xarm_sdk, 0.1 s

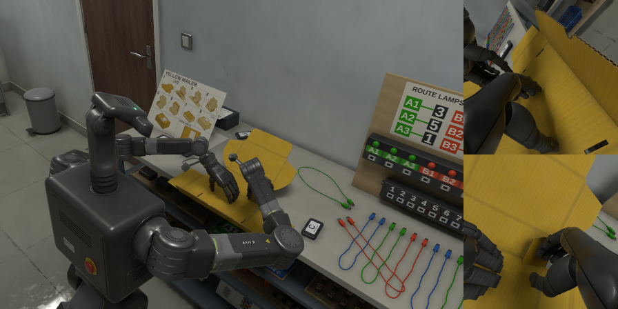R 581 -79 905, -3 18 -98, 100 -5 -4, 29, tips 16 28 123, 21 71 125, 4 73 125, -12 75 122, -27 77 109. L 532 40 866, 18 -3 -98, 2 100 -2, 88, tips 12 5 124, 21 -98 125, 4 -98 125, -12 -99 122, -28 -99 105. Base. Camera -365 -675 1805, 67 51 -54, 64 -77 7
right.set_servo_cartesian([581.4, -79.4, 905.3, -177.5, -10.1, 86.4])
right.set_gripper_position(261)
right.move_thumb(15.7, 27.5, 123.1)
right.move_index(20.8, 71.2, 125.2)
right.move_middle(4.1, 72.7, 125.0)
right.move_ring(-12.4, 75.2, 121.8)
right.move_little(-27.3, 77.0, 109.3)
left.set_servo_cartesian([532.3, 39.8, 866.1, -178.7, 10.3, 179.3])
left.set_gripper_position(781)
left.move_thumb(12.3, 5.4, 123.7)
left.move_index(20.5, -97.8, 125.3)
left.move_middle(3.9, -97.9, 125.2)
left.move_ring(-12.3, -99.0, 121.6)
left.move_little(-28.0, -99.0, 105.2)
base.move(0.0, 0.0, 0.0)

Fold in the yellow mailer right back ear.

right.set_servo_cartesian([594.8, -65.0, 890.1, -177.1, -9.7, 84.4])
right.set_gripper_position(372)
right.move_thumb(15.2, 19.9, 124.0)
right.move_index(21.8, 79.2, 126.2)
right.move_middle(4.1, 73.9, 125.3)
right.move_ring(-12.5, 75.1, 121.8)
right.move_little(-27.2, 77.1, 109.3)
left.set_servo_cartesian([531.9, 42.5, 856.9, -178.0, 9.9, 179.5])
left.set_gripper_position(770)
left.move_thumb(14.9, 3.4, 124.6)
left.move_index(21.3, -97.3, 125.3)
left.move_middle(3.9, -97.5, 125.2)
left.move_ring(-12.3, -98.8, 121.7)
left.move_little(-28.0, -99.2, 105.5)
base.move(0.0, 0.1, 0.0)
